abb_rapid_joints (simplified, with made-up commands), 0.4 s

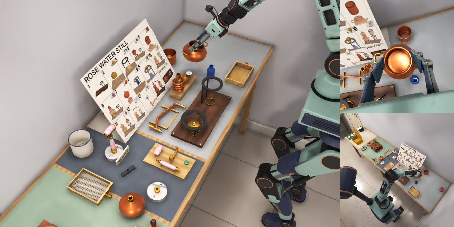R joints 7 27 0 113 58 7 116, 643 -50 208, 61 3 -79, 2 -100 -2, 75. Torso joints 342. Base. Camera 108 1176 1167, 33 -59 -74, -88 -48 -1
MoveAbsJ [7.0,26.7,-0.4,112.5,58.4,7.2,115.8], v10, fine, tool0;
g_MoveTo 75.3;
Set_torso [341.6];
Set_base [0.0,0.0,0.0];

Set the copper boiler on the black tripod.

MoveAbsJ [-3.5,19.2,0.2,120.0,61.3,1.3,120.1], v300, fine, tool0;
g_MoveTo 65.8;
